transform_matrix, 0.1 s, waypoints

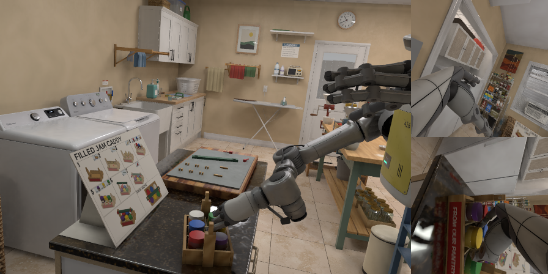R 613 139 991, 56 -43 -71, 61 79 0, 36, tips 13 15 134, 17 87 136, 7 47 71, -11 45 62. L 391 470 1434, 86 -37 -34, -49 -78 -40, 104, tips 9 10 133, 25 -112 135, 6 -113 135, -11 -113 131. Base. Camera 498 975 1465, 20 -95 -23, -97 -23 9
right matrix: -0.563 0.611 0.556 0.613 0.435 0.792 -0.430 0.139 -0.703 0.000 -0.711 0.991; gripper: 0.036; thumb: 0.013 0.015 0.134; index: 0.017 0.087 0.136; middle: 0.007 0.047 0.071; ring: -0.011 0.045 0.062
left matrix: 0.117 -0.488 0.865 0.391 -0.508 -0.778 -0.370 0.470 0.853 -0.396 -0.339 1.434; gripper: 0.104; thumb: 0.009 0.010 0.133; index: 0.025 -0.112 0.135; middle: 0.006 -0.113 0.135; ring: -0.011 -0.113 0.131
base: 0.000 0.000 0.000

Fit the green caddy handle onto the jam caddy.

right matrix: -0.563 0.611 0.556 0.613 0.441 0.792 -0.423 0.139 -0.698 0.007 -0.716 0.991; gripper: 0.041; thumb: 0.012 0.013 0.134; index: 0.016 0.090 0.136; middle: 0.007 0.046 0.079; ring: -0.011 0.045 0.070
left matrix: 0.116 -0.488 0.865 0.391 -0.509 -0.777 -0.370 0.470 0.853 -0.398 -0.339 1.434
base: 0.000 0.001 0.000
